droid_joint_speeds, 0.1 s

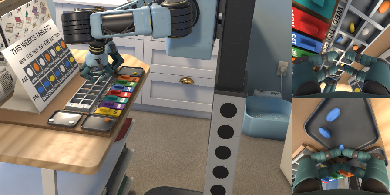R joints 59 54 -81 106 -96 80 -4, 387 -190 799, -22 17 -96, -60 -80 0, 1, tips 19 -8 110, 19 9 110, -19 7 108, -19 -7 109. L joints 85 20 -107 106 -106 62 116, 397 -25 831, 9 -19 -98, 90 44 0, 13, tips 19 15 109, 19 -15 109, -19 -14 109, -19 14 109. Torso joints 682. Base. Camera -84 1421 1492, 17 -88 -43, -98 -21 3

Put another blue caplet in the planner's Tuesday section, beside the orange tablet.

[0.06, 0.02, 0.04, 0.07, 0.05, 0.08, 0.05, 1.00, 0.000, 0.000, 0.000, 0.000, 0.000, 0.000, 0.000, 0.000, 0.000, 0.000, 0.000, 0.000, 0.02, 0.53, -0.04, 0.16, 0.44, -0.16, -1.90, 0.88, 0.000, 0.000, 0.000, 0.000, 0.000, 0.000, 0.000, 0.000, 0.000, 0.000, 0.000, 0.000, 0.000, 0.000, 0.000, 0.00]
